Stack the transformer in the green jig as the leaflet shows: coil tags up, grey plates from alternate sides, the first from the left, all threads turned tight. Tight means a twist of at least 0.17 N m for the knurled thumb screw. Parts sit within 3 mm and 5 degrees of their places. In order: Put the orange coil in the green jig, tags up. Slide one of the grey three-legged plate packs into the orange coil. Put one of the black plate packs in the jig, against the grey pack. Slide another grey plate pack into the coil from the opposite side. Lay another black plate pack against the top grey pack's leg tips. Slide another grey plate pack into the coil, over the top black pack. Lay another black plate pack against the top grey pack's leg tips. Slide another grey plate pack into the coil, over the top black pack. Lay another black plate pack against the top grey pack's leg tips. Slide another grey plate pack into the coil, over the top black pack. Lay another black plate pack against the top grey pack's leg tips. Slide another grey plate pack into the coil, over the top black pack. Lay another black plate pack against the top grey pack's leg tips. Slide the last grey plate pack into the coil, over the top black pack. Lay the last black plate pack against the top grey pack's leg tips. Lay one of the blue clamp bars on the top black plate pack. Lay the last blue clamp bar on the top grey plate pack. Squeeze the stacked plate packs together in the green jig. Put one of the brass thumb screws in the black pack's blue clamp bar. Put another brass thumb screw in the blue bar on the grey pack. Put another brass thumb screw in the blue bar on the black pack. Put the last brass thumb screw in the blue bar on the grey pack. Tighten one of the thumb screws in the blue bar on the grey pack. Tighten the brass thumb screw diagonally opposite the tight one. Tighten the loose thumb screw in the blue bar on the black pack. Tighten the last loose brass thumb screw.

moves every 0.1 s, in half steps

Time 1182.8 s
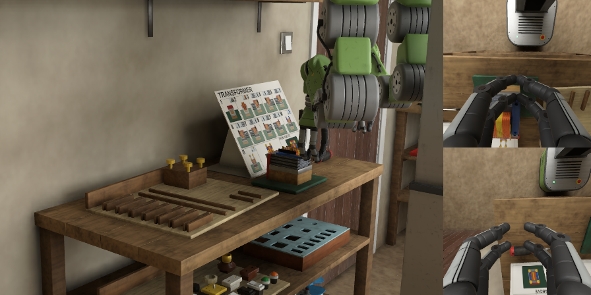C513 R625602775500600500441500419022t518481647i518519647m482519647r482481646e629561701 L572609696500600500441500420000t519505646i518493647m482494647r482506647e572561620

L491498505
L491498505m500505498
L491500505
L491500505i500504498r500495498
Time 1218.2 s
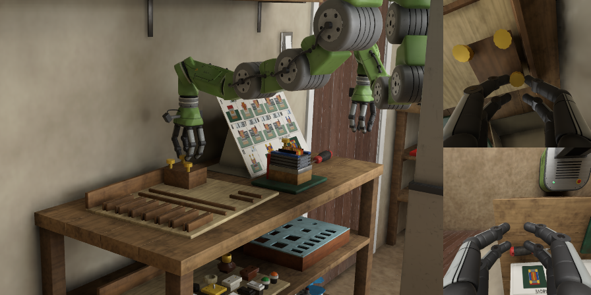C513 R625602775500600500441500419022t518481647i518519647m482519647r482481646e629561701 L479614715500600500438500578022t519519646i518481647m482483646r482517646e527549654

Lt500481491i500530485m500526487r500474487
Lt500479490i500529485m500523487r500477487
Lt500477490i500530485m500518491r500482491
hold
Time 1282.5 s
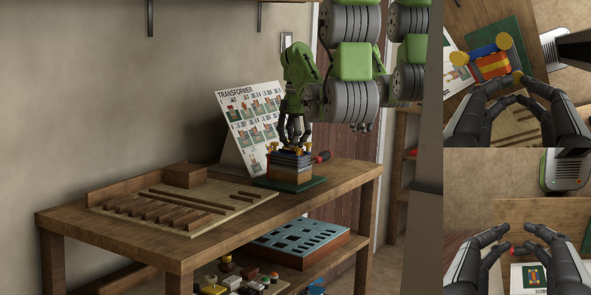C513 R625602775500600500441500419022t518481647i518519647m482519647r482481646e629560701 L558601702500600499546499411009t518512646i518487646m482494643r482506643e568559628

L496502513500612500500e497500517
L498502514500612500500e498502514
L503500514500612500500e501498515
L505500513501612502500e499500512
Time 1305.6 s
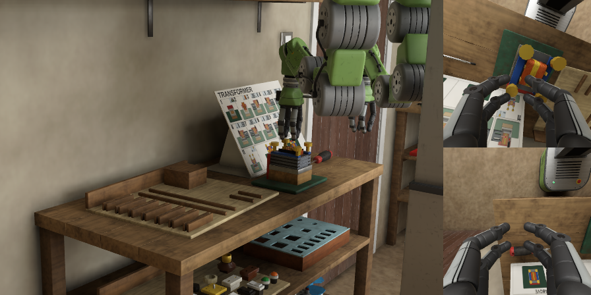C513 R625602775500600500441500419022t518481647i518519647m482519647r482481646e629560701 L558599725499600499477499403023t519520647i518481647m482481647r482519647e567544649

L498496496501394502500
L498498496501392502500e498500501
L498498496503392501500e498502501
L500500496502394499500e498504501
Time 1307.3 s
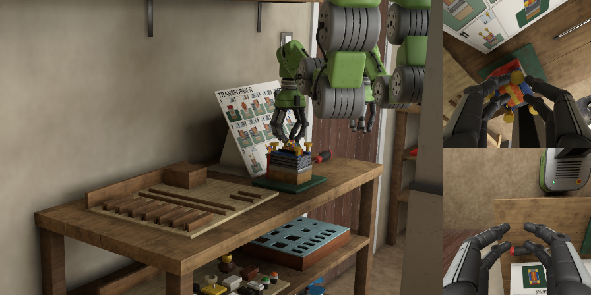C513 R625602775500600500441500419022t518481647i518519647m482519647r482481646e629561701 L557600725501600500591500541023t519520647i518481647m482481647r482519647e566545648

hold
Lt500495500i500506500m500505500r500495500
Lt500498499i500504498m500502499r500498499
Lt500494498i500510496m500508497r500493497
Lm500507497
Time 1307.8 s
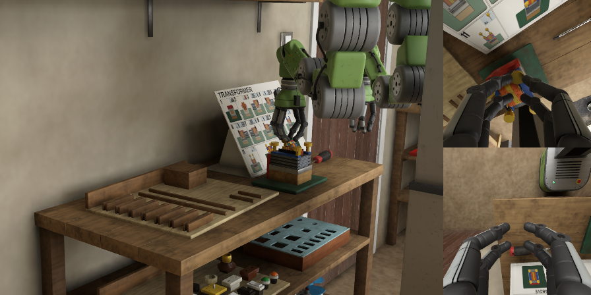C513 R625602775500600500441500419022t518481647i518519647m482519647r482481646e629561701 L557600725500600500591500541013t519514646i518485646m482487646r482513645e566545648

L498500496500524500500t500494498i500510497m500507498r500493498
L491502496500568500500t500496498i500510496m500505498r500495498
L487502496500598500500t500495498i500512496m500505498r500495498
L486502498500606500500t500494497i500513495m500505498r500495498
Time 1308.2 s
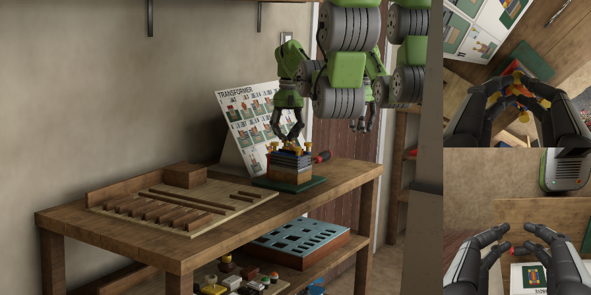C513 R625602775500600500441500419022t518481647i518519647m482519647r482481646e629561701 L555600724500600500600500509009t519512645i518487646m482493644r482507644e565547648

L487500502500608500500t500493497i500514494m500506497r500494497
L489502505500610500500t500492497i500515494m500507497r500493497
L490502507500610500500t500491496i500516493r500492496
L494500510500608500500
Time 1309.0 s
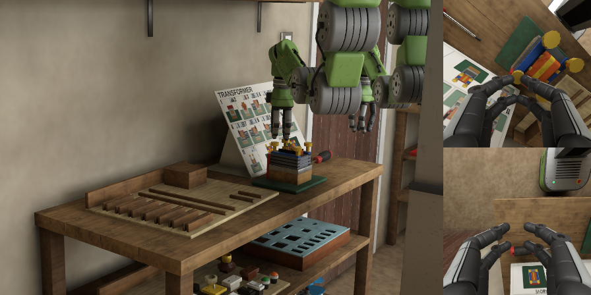C513 R625602775500600500441500419022t518481647i518519647m482519647r482481646e629561701 L551600729499600500502500400009t519512645i518487646m482494643r482506643e563551654

L507500510500608500500
L511500508500608500500
L513500507500610500500
L515500503500608500500
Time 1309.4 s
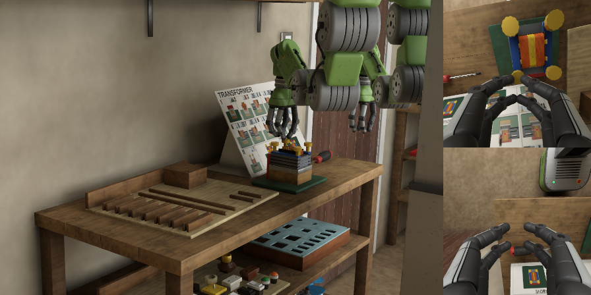C513 R625602775500600500441500419022t518481647i518519647m482519647r482481646e629561701 L553600732500600500421500438009t519512646i518487646m482494643r482506643e564553657

L516500501500608500500
L517500498500608500500
L516500496500608500500
L516500492500608500500
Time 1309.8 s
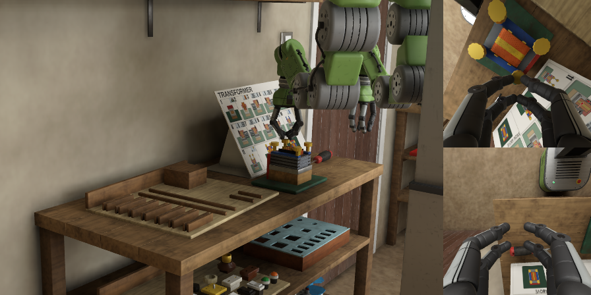C513 R625602775500600500441500419022t518481647i518519647m482519647r482481646e629561701 L556600733500600500400500505009t519512646i518487646m482494643r482506643e565556658

L514500488500608500500
L511500487500606500500
L511500486500606500500
L507500483500608500500
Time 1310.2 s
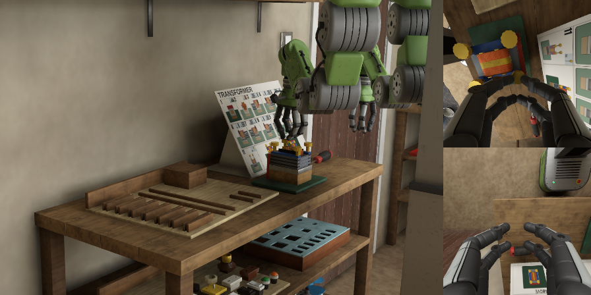C513 R625602775500600500441500419022t518481647i518519647m482519647r482481646e629561701 L559600731500600500444500583009t519512646i518487646m482494643r482506643e566559657

L504500482500608500500
L503500483500606500500e500504491
L498500483499606498500e500502491
L496500484499608498500e498510492
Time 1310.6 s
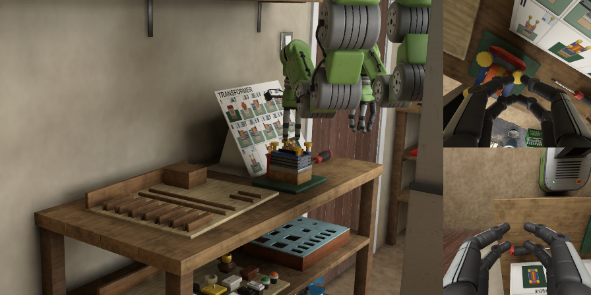C513 R625602775500600500441500419022t518481647i518519647m482519647r482481646e629560701 L559600727500600500523500597009t519512645i518487646m482494643r482506643e567561654

L495500487500582500500
L499500494500540500500
L501500497
hold
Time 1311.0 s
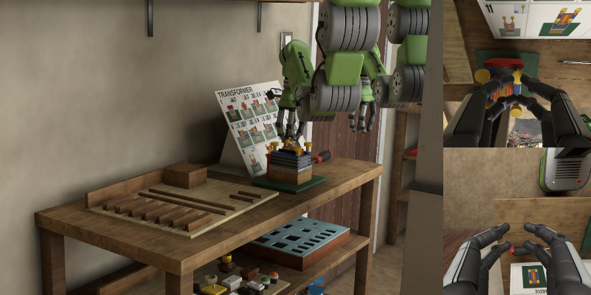C513 R625602775500600500441500419022t518481647i518519647m482519647r482481646e629561701 L559600726500600499558500582009t519512645i518487646m482494643r482506643e566563654

hold
L501492497t499493497i500513494m500505497r500495498
L501486497502492499500t499498499i500506498m500498501r500502501
L501486497502454499500t499505501i500496500m500490503r500510503
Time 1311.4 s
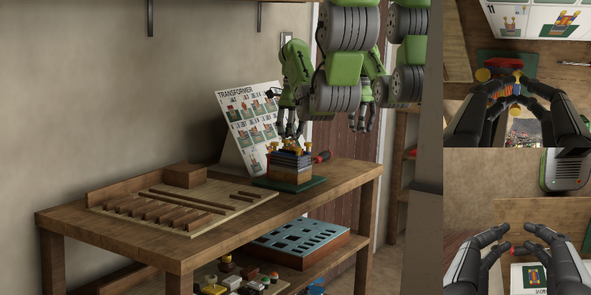C513 R625602776500600500441500419022t518481647i518519647m482519647r482481646e629561701 L559599726500600500552500586002t518510645i518492644m482493644r482507644e566562654

L499492494500412500500t500509502i500490502m500487503r500513503
L499498494500396500500
L500498496500394500500
L498498496500394500500
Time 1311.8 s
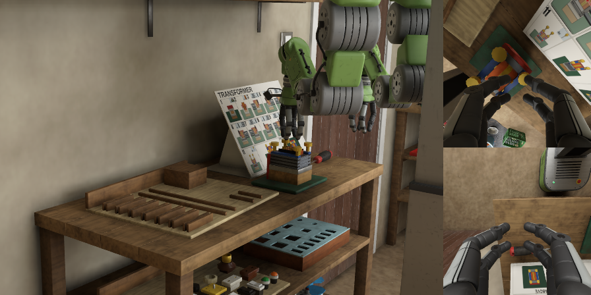C513 R625602775500600500441500419022t518481647i518519647m482519647r482481646e629561701 L558599726501600500476500597022t518519647i518481647m482481646r482519646e566559652

L498500496500394500500
L498500496500394500500
L500498496500394500500
L500498496500394500500
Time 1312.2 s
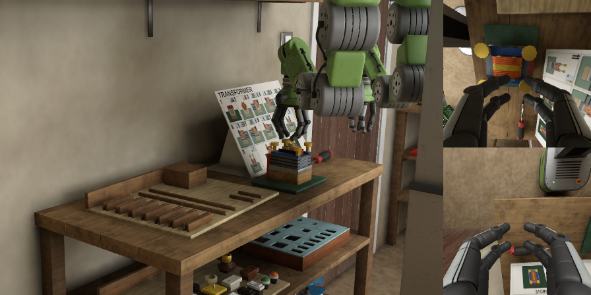C513 R625602775500600500441500419022t518481647i518519647m482519647r482481646e629561701 L558599726500600501413500548023t518519647i518481647m482481646r482519646e566555651

L500498496500394500500
L500498496500394500500
L501498497500394500500
L501498497500394500500
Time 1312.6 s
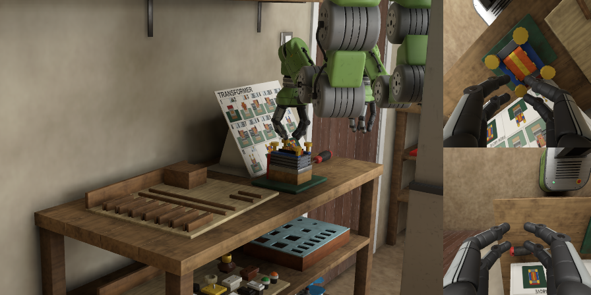C513 R625602775500600500441500419022t518481647i518519647m482519647r482481646e629561701 L558599725500600500405500469023t518519647i518481647m482481646r482519646e567550649

L498498496500394500500
L500500496500394500500
L500498496500392500500
L500498496500392500500
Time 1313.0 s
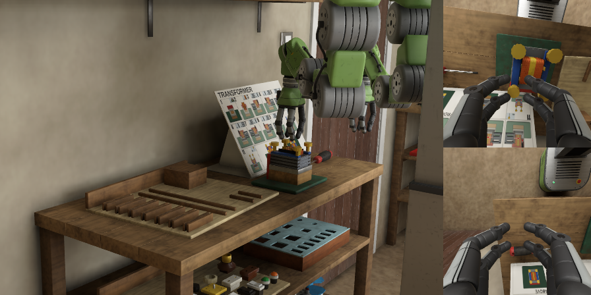C513 R625602775500600500441500419022t518481647i518519647m482519647r482481646e629561701 L558599725500600500458500409023t518519647i518481647m482481646r482519646e567545649

L498498496500394500500e498492501
L498498496500394500500e498500501
L498498496500394500500e498500501
L500498496500392500500e500500500
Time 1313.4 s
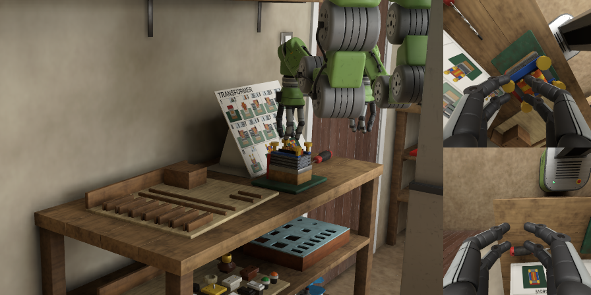C513 R625602775500600500441500419022t518481647i518519647m482519647r482481646e629561701 L557599725500600499537500407023t518519647i518481647m482481646r482519646e566544649

L500500496500392500500e500502500
L500498496500394500500e500500500
L500498496500394500500e498502501
L500498496500394500500e500502500
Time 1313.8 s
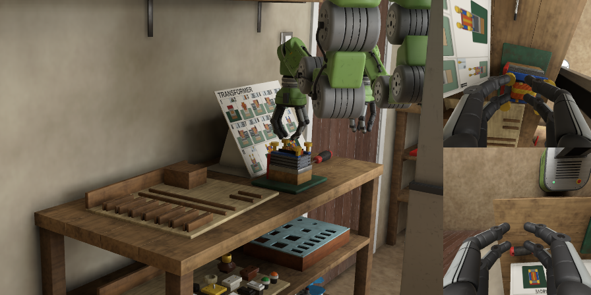C513 R625602775500600500441500419022t518481647i518519647m482519647r482481646e629561701 L557599725501600499593499464023t518519647i518481647m482481646r482519646e566544649

L498500496500394500500e500502500
L498498496500392500500
L501500497500400500500
L501506497501440502500
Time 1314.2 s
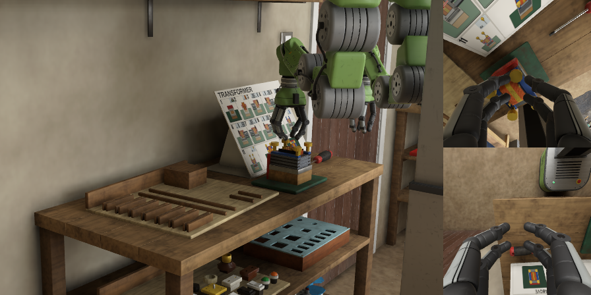C513 R625602775500600500441500419022t518481647i518519647m482519647r482481646e629561701 L557599725501600500593499537023t518519647i518481647m482481646r482519646e566542648

L501512497501478502500
L501508497
hold
L500498496500502500500
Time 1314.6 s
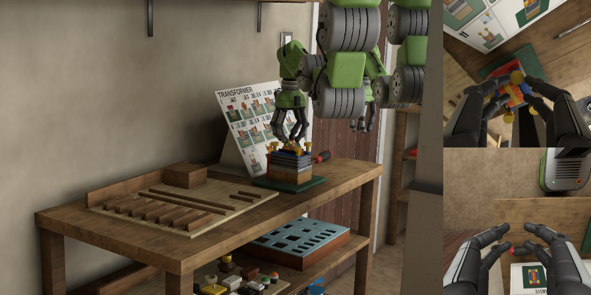C513 R625602775500600500441500419022t518481647i518519647m482519647r482481646e629561701 L557601725500600500591500541023t518519647i518481647m482481646r482519646e566543648

hold
Lt500497500i500503500m500502500r500498500
Lt500495500i500505500m500504500r500496500
Lt500495500i500505500m500504500
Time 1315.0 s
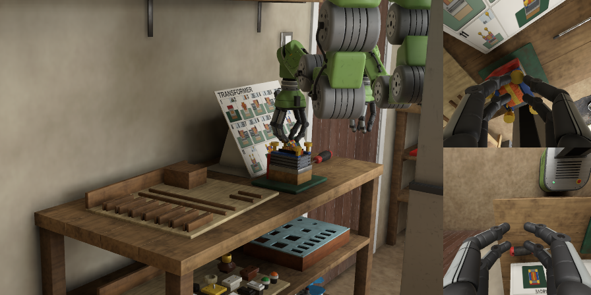C513 R625602775500600500441500419022t518481647i518519647m482519647r482481646e629561701 L557601724501600500592500540018t518516647i518483647m482483646r482517646e566543648

Lt500499500i500501500m500504500r500496500
L501500497t500501499i500500499m500504500r500496500
Lt500495498i500508497m500505498r500496498
L499500498500508500500t500492497i500511496m500507497r500494497
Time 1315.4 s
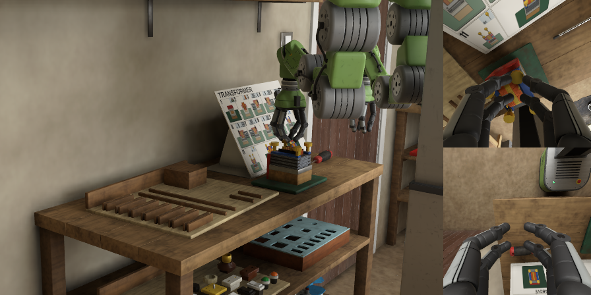C513 R625602775500600500441500419022t518481647i518519647m482519647r482481646e629561701 L557601725500600500592500539014t518514646i518484646m482488645r482512645e566543648

L494498496500544500500t500493498i500510497
L488500495500586500500t500495499i500509498r500496499
L487500496500604500500i500510497m500503499r500496499
L487502500499606498500t500494498i500511496m500504499r500496499
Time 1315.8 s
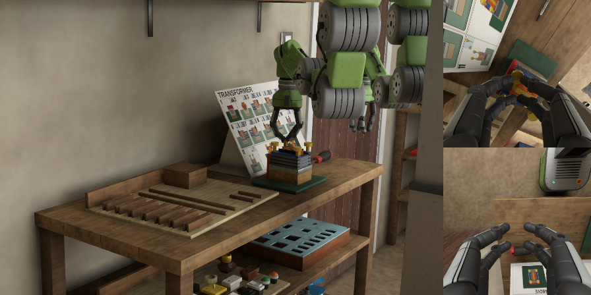C513 R625602775500600500441500419022t518481647i518519647m482519647r482481646e629561701 L554600724500600500598500478009t519511646i518486646m482493643r482507643e565545648

L486502503499606498500t500494497i500512495m500504498r500496498
L489502505500608500500t500493497i500514494m500505498r500495498
L491502509500608500500t500492496i500515493m500506497r500494497
L494502510500606500500
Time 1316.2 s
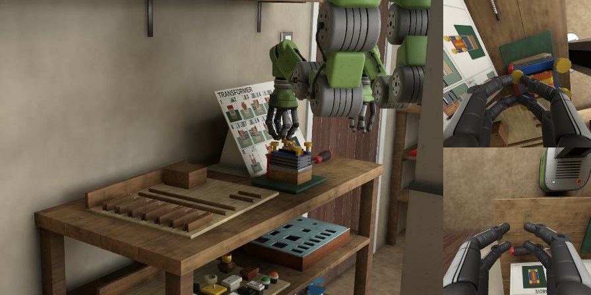C513 R625602775500600500441500419022t518481647i518519647m482519647r482481646e629561701 L551600727500600499550500414009t519512646i518486646m482494643r482506643e564548651

L497502511500606500500
L499500512500608500500
L502500513500608500500
L506500512500608500500
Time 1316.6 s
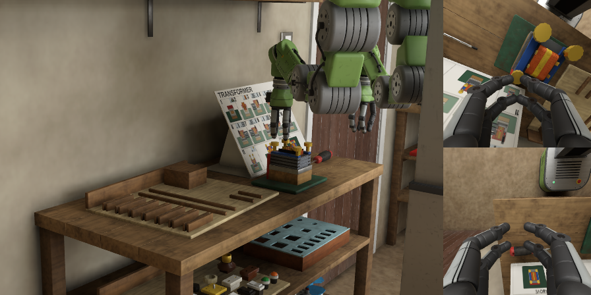C513 R625602775500600500441500419022t518481647i518519647m482519647r482481646e629561701 L551600730500600500481500402009t519512645i518486646m482494643r482506643e563550654

L510500511500606500500
L511500508500606500500
L514500506500606500500
L515500503500606500500
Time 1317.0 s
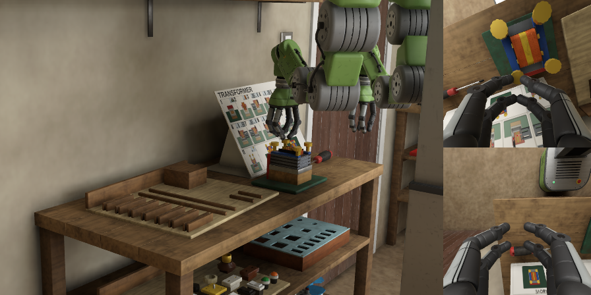C513 R625602775500600500441500419022t518481647i518519647m482519647r482481646e629561701 L553601733499600500411499455009t519512645i518487646m482494643r482506643e564552657

L516500501500608500500
L517500498502606499500
L515500494502606499500
L516500492500606500500
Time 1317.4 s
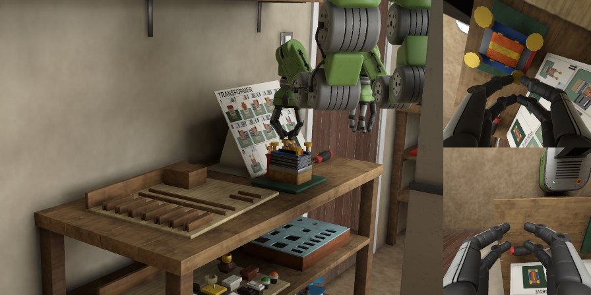C513 R625602775500600500441500419022t518481647i518519647m482519647r482481646e629561701 L557601733500600501406499534009t519512645i518487646m482494643r482506643e565555658

L514500488500606500500
L511500487500606500500
L511500486500606500500
L507500483500608500500
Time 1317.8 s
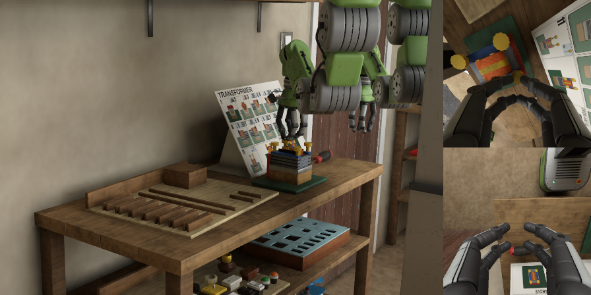C513 R625602775500600500441500419022t518481647i518519647m482519647r482481646e629561701 L559601730500600501460499592009t519512645i518486646m482494643r482506643e567559656

L504500482500608500500
L502500481499606498500
L498500483499606498500e499510494
L496500484500600500500e498508492
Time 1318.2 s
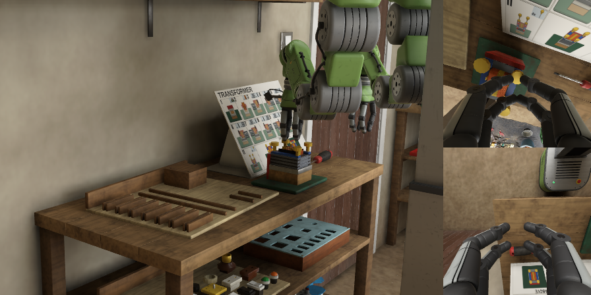C513 R625602775500600500441500419022t518481647i518519647m482519647r482481646e629561701 L559601727500600500539500592009t519511645i518486646m482494643r482506643e567562654

L497500490500562500500
L500500496
hold
hold
L501492497t500493497i500514494m500504498r500496498
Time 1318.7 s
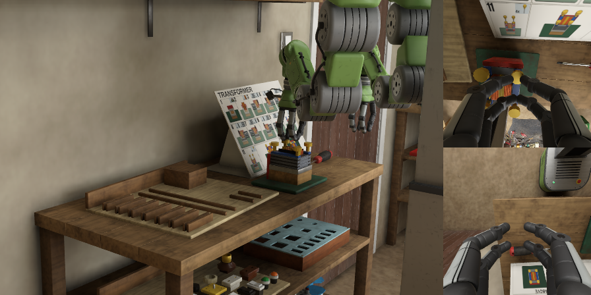C513 R625602775500600500441500419022t518481647i518519647m482519647r482481646e629561701 L559601726500600500555500584009t519511645i518486646m482494643r482506643e566563653

L500486496500492500500t500499499i500506498m500497501r500503501
L500486496502454499500t500505501i500497500m500490503r500510503
L500490496503414501500t500508501i500492501m500487503r500513503
L499498494501396502500i500491502r500510503
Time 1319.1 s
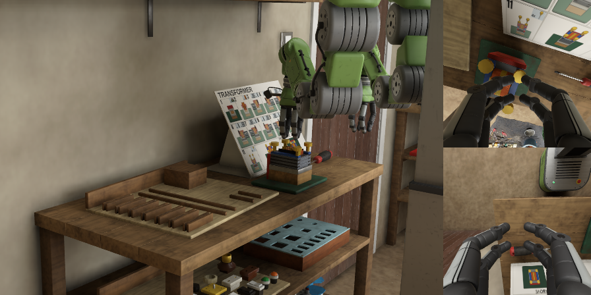C513 R625602775500600500441500419022t518481647i518519647m482519647r482481646e629561701 L559599726500600501524499597014t519516646i518486645m482486645r482514645e566561652

L500498496500394500500
L500500496500394500500m500498501
L498498496500394500500
L498498496500394500500
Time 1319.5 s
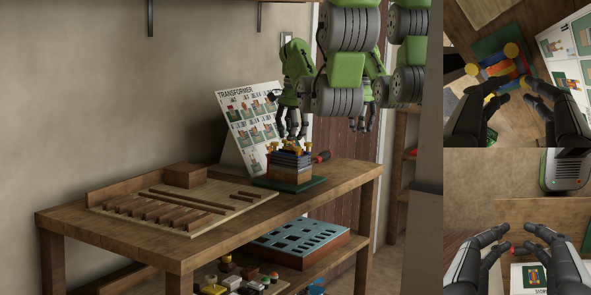C513 R625602775500600500441500419022t518481647i518519647m482519647r482481646e629561701 L559599726500600501445499584023t519519646i518481646m482480647r482519647e567557651

L498498496500394500500
L500498496500394500500
L500498496500394500500
L500498496501394502500
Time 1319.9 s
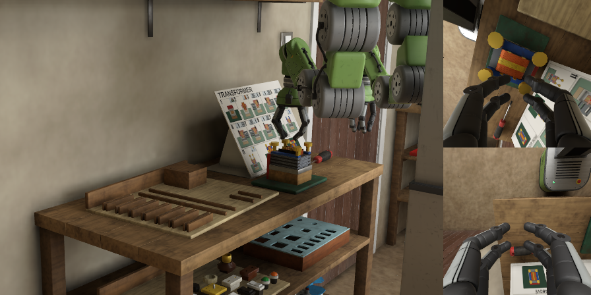C513 R625602775500600500441500419022t518481647i518519647m482519647r482481646e629561701 L558599725499600500404499527023t519519646i518481646m482480647r482519647e567552650

L498498496501394502500
L500498496502394499500
L500498496502394499500
L498500496500394500500e499488503
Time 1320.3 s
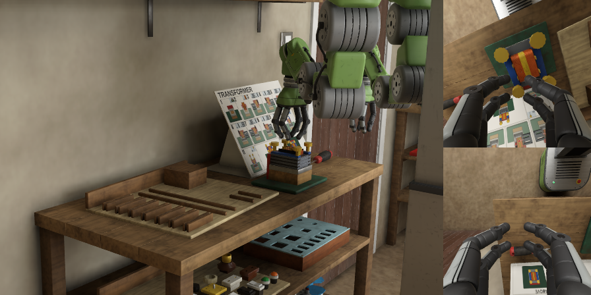C513 R625602775500600500441500419022t518481647i518519647m482519647r482481646e629561701 L558599725499600500420499440023t519520646i518481646m482480647r482519647e567547649

L498498496500394500500
L500498496500392500500
L500498496502392499500e500486500
L500498496503394501500e498502501
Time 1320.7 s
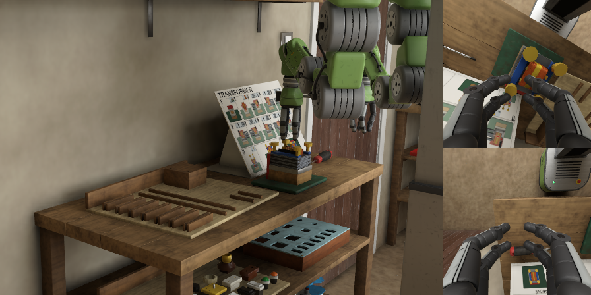C513 R625602775500600500441500419022t518481647i518519647m482519647r482481646e629561701 L558599725499600499490499401023t519520646i518481646m482480647r482519647e567544649

L498498496501394502500e499504503
L498500496500392500500e497500504
L498498496502392499500e498500501
L500498496502394499500e498500501
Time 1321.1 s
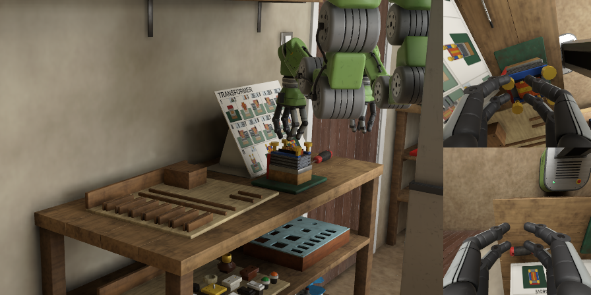C513 R625602775500600500441500419022t518481647i518519647m482519647r482481646e629561701 L557599725500600499566500425023t519520646i518481646m482480647r482519647e566545649

L500498496500394500500e498500501
L500500496500392500500e498498501
L500500496501394502500e500502500
L500498496501394502500
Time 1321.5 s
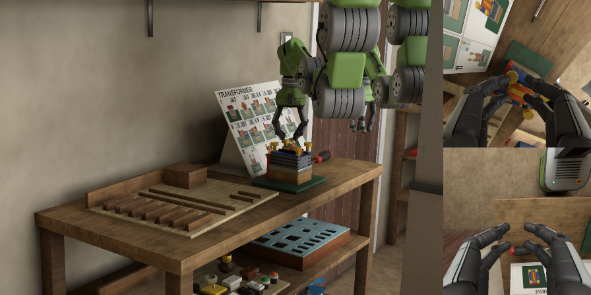C513 R625602775500600500441500419022t518481647i518519647m482519647r482481646e629561701 L557599725500600499600500496023t519520646i518481646m482480647r482519647e566545649

Re499498503 L500500496502402499500e500498500
L499504498502438499500
L500512496
L501508497
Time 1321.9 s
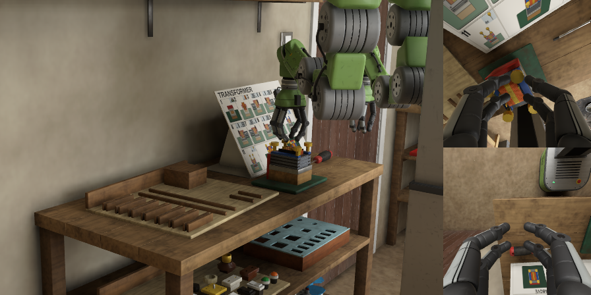C513 R625602775500600500441500419022t518481647i518519647m482519647r482481646e629561701 L557600725500600500590500543023t519519646i518481646m482480647r482519647e566545648

hold
hold
hold
Lt500496500i500505500m500505500r500495500
hold
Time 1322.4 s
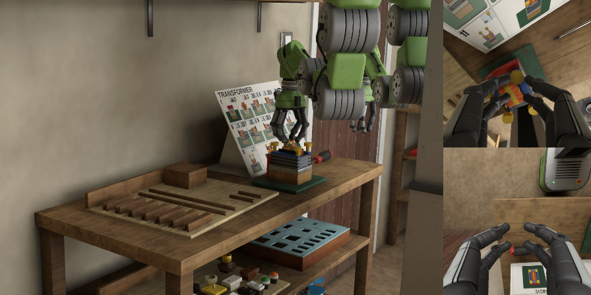C513 R625602775500600500441500419022t518481647i518519647m482519647r482481646e629561701 L557601725500600500591500542021t519519646i518482647m482481647r482518647e566545648

Lt500496500i500505500m500506500r500494500
Lt500496501i500499500m500504500
Lt500498499i500505498m500504498r500496498
Lt500496498i500510497m500507497r500493497
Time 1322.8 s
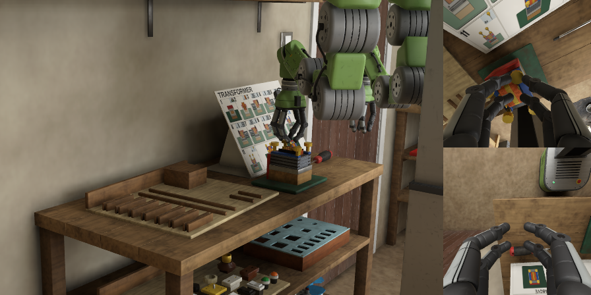C513 R625602775500600500441500419022t518481647i518519647m482519647r482481646e629561701 L557601725500600500591500542015t519514647i518483647m482487646r482512646e566545648

L495500496500524500500t500494498i500512497m500509497r500491497
L490500494500568500500t500494498i500512496m500508497r500492497
L487502496500598500500t500495498i500511496m500506498r500494498
L486502498500608500500t500494497i500512495m500506497r500494497
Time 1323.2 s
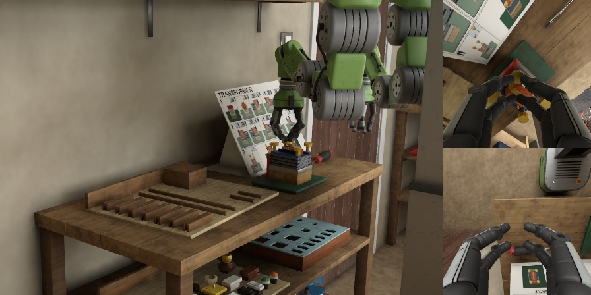C513 R625602775500600500441500419022t518481647i518519647m482519647r482481646e629561701 L555600724500600500599500510009t519512646i518487646m482493644r482506644e565547648

L487502502500608500500t500493497i500514495m500507497r500492497
L488502504500608500500t499492497i500515494m500509496r500491496
L490502507499610498500i500516494r500491496
L491502509498608501500i500516493
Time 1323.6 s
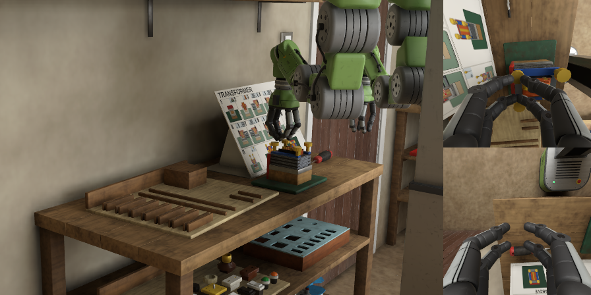C513 R625602775500600500441500419022t518481647i518519647m482519647r482481646e629561701 L552600726500600500568500427009t518512646i518487646m482494644r482506644e564550650

L495502512500608500500i500515494
L497502513500608500500t500493497i500514494m500507497r500493497
L501502511500610500500i500513495m500506497r500494497
L504502512500610500500i500512495
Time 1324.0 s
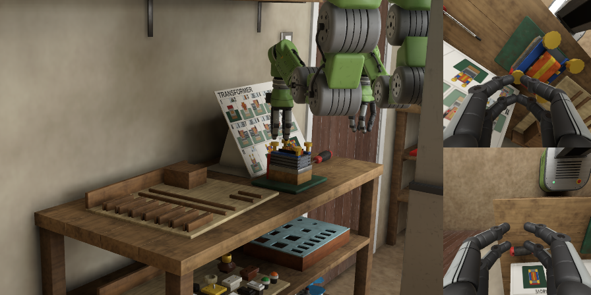C513 R625602775500600500441500419022t518481647i518519647m482519647r482481646e629561701 L551600729500600500493500400009t518512646i518487646m482494644r482506644e563551654

L508502512500608500500t500494497
L510502511500608500500m500505498r500495498
L513502507500608500500m500506498
L513500504501608502500t500492497i500514495m500508497r500493497
